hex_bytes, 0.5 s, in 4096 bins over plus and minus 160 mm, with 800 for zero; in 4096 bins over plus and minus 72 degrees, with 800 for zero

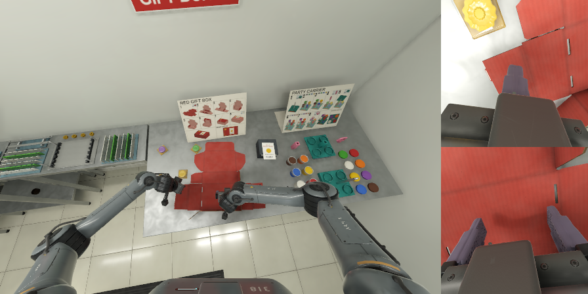R 36 898 105, 0 95 31, 100 0 0, 94. L -227 884 138, 15 99 9, 88 -9 -47, 0. Base. Head 0 66. Camera 1806, 0 91 41, 100 0 0

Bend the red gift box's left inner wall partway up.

7637E29A480080080000763A57A8338B674D50FFFF800800800800800
